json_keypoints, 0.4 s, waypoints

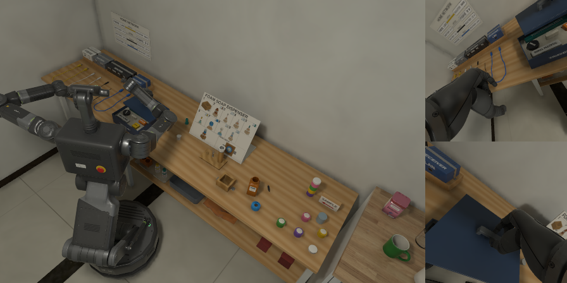R 568 -78 164, 0 0 -100, 83 -55 0, 3, tips 15 34 124, 16 59 125, 7 45 63, -10 43 56, -22 41 51. L 436 293 174, 0 0 -100, -97 25 0, 34, tips 15 -13 125, 15 -81 125, 6 -44 74, -10 -41 66, -21 -39 60. Base. Camera -942 -637 1482, 69 4 -72, 14 -99 8
{"right": {"points": [567.2, -77.6, 284.3, 557.9, -71.2, 164.3, 577.3, -84.1, 164.4], "thumb": [15.5, 33.9, 123.9], "index": [16.4, 59.4, 125.3], "middle": [6.6, 44.9, 63.0], "ring": [-10.0, 42.9, 55.8], "little": [-21.7, 41.4, 50.9]}, "left": {"points": [436.0, 293.2, 294.0, 409.9, 299.7, 173.9, 462.3, 285.9, 174.0], "thumb": [15.1, -12.9, 124.5], "index": [15.4, -80.7, 125.5], "middle": [6.5, -43.6, 74.4], "ring": [-10.1, -40.5, 65.6], "little": [-21.2, -38.8, 59.9]}, "base": [0.0, 0.0, 0.000]}

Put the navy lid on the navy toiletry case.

{"right": {"points": [522.6, -34.7, 259.1, 513.6, -30.0, 139.1, 530.8, -40.1, 139.1], "thumb": [17.2, 49.9, 118.4], "index": [18.7, 43.4, 119.3], "middle": [6.6, 44.9, 62.9], "ring": [-10.1, 43.3, 55.6], "little": [-21.0, 40.6, 51.5]}, "left": {"points": [436.2, 292.6, 294.1, 409.8, 299.2, 174.1, 463.1, 285.1, 174.2], "thumb": [15.0, -13.1, 124.5], "index": [15.4, -80.5, 125.5], "middle": [6.5, -43.6, 72.8], "ring": [-10.2, -40.6, 65.4], "little": [-21.5, -39.9, 58.5]}, "base": [0.0, -0.4, 0.000]}
